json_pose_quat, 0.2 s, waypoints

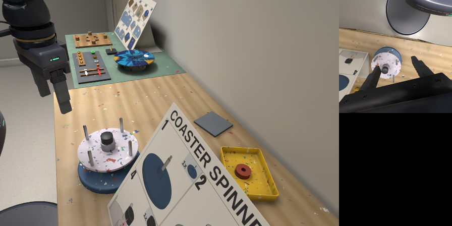R 351 -106 223, 0 -1 -100, -44 90 -1, 80. Base. Camera 408 -563 496, 34 72 -60, 92 -39 6
{"arm": {"position": [0.351, -0.106, 0.223], "rotation": [0.001, -0.227, 0.974, -0.003], "gripper": 0.080}, "base": [0.000, 0.000, 0.000]}

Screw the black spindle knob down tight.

{"arm": {"position": [0.349, -0.105, 0.224], "rotation": [-0.001, -0.227, 0.974, -0.002]}}
